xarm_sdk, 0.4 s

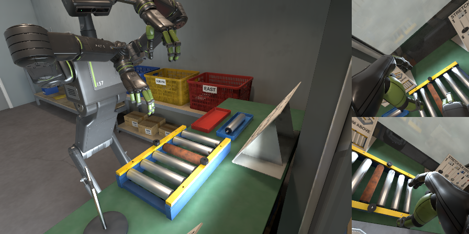R 372 -54 276, -1 1 -100, 98 -21 -1, 82, tips 15 -3 124, 23 93 125, 6 97 125, -10 40 66, -22 39 60. L 469 -33 464, 0 0 -100, -100 4 0, 82, tips 15 3 124, 23 -93 125, 6 -97 125, -10 -40 66, -21 -39 60. Base. Camera 916 -529 562, -57 70 -43, 79 61 -6
right.set_servo_cartesian([372.5, -53.9, 275.5, -179.5, -0.6, 78.0])
right.set_gripper_position(729)
right.move_thumb(15.1, -2.6, 124.3)
right.move_index(23.1, 92.7, 125.5)
right.move_middle(6.1, 96.7, 125.4)
right.move_ring(-9.8, 40.2, 66.4)
right.move_little(-21.5, 38.5, 59.9)
left.set_servo_cartesian([469.3, -33.5, 464.4, 179.8, 0.2, -92.3])
left.set_gripper_position(729)
left.move_thumb(15.2, 2.7, 124.2)
left.move_index(23.3, -92.7, 125.5)
left.move_middle(5.9, -96.6, 125.3)
left.move_ring(-9.7, -40.3, 66.2)
left.move_little(-21.5, -38.6, 59.8)
base.move(0.0, 0.0, 0.0)

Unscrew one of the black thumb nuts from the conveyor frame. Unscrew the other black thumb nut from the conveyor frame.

right.set_servo_cartesian([368.9, -14.7, 219.4, -179.5, -0.1, 65.6])
right.set_gripper_position(415)
right.move_thumb(15.0, 17.5, 124.5)
right.move_index(23.9, 74.9, 125.3)
right.move_middle(6.0, 78.4, 125.4)
right.move_ring(-9.8, 40.2, 66.1)
right.move_little(-21.3, 38.6, 59.8)
left.set_servo_cartesian([511.4, -23.3, 393.7, 180.1, 0.4, -105.6])
left.set_gripper_position(418)
left.move_thumb(15.1, -17.3, 124.6)
left.move_index(23.5, -74.8, 125.3)
left.move_middle(5.8, -78.2, 125.4)
left.move_ring(-9.8, -40.4, 66.1)
left.move_little(-21.3, -38.6, 59.8)
base.move(0.0, -0.1, 0.0)
